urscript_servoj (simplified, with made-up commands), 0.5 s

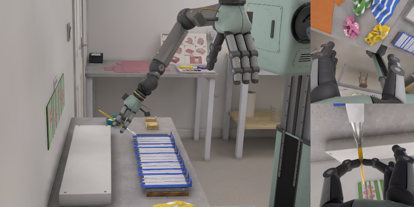R joints 51 83 -101 102 -2 -25 16, 492 -516 97, 62 -11 -78, 25 97 7, 2, tips 0 -12 129, 23 78 145, 0 7 131, -23 77 145. L joints -32 144 27 82 -78 46 -156, 548 422 528, 0 0 -100, 0 -100 0, 126, tips 0 76 145, 23 -74 147, 0 -74 147, -23 -74 147. Torso joints 866. Base. Camera 1093 1246 720, -39 -88 -27, -92 40 3
right: servoj([0.8909, 1.4454, -1.7659, 1.7766, -0.0290, -0.4354, 0.2747])
right: rq_move(251)
right: set_thumb([0.000, -0.012, 0.129])
right: set_index([0.023, 0.078, 0.145])
right: set_middle([0.000, 0.007, 0.131])
right: set_ring([-0.023, 0.077, 0.145])
left: servoj([-0.5501, 2.5102, 0.4661, 1.4260, -1.3685, 0.7974, -2.7177])
left: rq_move(0)
left: set_thumb([0.000, 0.076, 0.145])
left: set_index([0.023, -0.074, 0.147])
left: set_middle([0.000, -0.074, 0.147])
left: set_ring([-0.023, -0.074, 0.147])
set_torso([0.866])
set_base([0.000, 0.000, 0.0000])

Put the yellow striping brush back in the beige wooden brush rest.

right: servoj([0.9066, 1.5715, -1.7412, 1.8812, -0.1002, -0.3715, 0.1912])
right: rq_move(255)
right: set_thumb([0.000, -0.003, 0.122])
right: set_index([0.023, 0.079, 0.145])
right: set_middle([0.000, -0.007, 0.121])
set_base([0.000, 0.000, 0.0003])
